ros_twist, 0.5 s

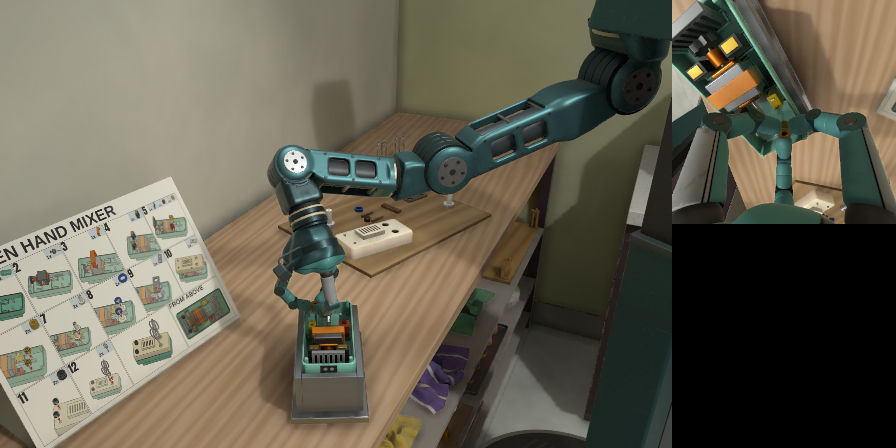R 199 557 105, -1 1 -100, 100 -4 -1, 11, tips 0 -12 136, 12 7 136, -13 7 135. Base. Camera -552 998 702, 75 -49 -45, -55 -84 -1

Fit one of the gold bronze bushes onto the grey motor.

twist: {linear: {x: 0.001, y: -0.001, z: -0.024}, angular: {x: 0.02, y: 0.00, z: 0.00}}
gripper: {position: 0.000}
thumb: {thumb_x: 0.000, thumb_y: 0.000, thumb_z: 0.000}
index: {index_x: 0.000, index_y: 0.000, index_z: 0.000}
middle: {middle_x: 0.000, middle_y: 0.000, middle_z: 0.000}
cmd_vel: {linear: {x: 0.000, y: 0.000}, angular: {z: 0.000}}
